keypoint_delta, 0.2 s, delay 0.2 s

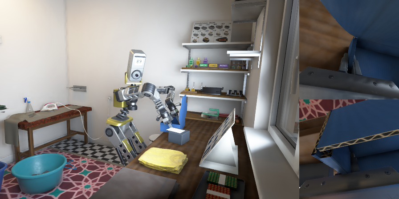R 205 482 1489, 49 85 -18, 35 -1 94, 9. L 293 469 1712, 50 85 -18, -34 0 -94, 9. Base. Camera 507, 0 16 99, 100 -3 0

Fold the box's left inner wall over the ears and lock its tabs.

R499504500505499508499499491 L500518499501500503498500495 B500500500
